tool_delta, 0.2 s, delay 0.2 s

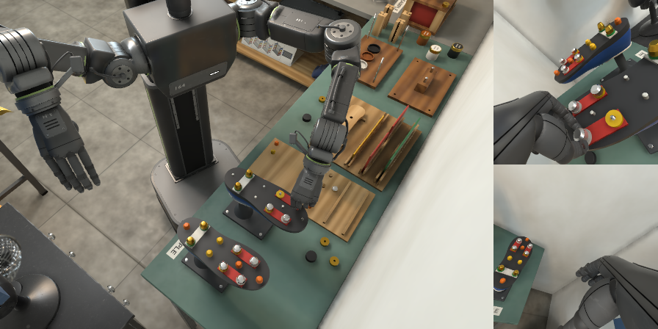R -285 539 361, 0 100 0, 52 0 -85, 81, tips 13 -10 103, 18 89 104, 3 90 105, -11 90 102, -24 88 86. L 143 816 429, 2 100 2, 44 -3 90, 5, tips 11 -27 104, 13 -52 105, 5 -37 54, -8 -33 49, -18 -33 44. Base. Camera 1015, 1 83 55, 100 -2 0

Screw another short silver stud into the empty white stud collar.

R499500500 L500500499503500544495t501494499i501507498m500499499r500500500l500499499 B500500500
